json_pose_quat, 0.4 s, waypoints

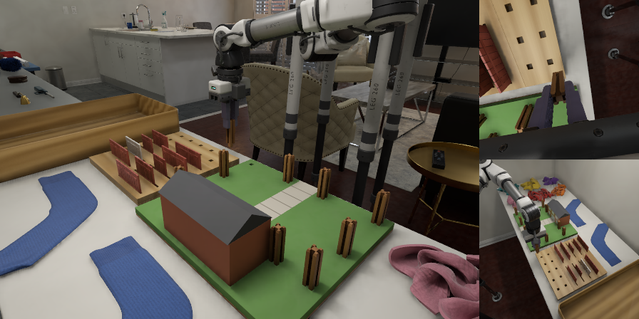R 548 -88 125, 0 -1 -100, -100 9 0, 17. Base. Camera 1141 483 406, -67 -60 -43, -67 74 0
{"arm": {"position": [0.548, -0.088, 0.125], "rotation": [0.002, 0.676, -0.737, 0.003], "gripper": 0.017}, "base": [0.000, 0.000, 0.000]}

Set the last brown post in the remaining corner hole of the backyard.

{"arm": {"position": [0.550, -0.012, 0.115], "rotation": [0.001, 0.676, -0.737, 0.001], "gripper": 0.000}}
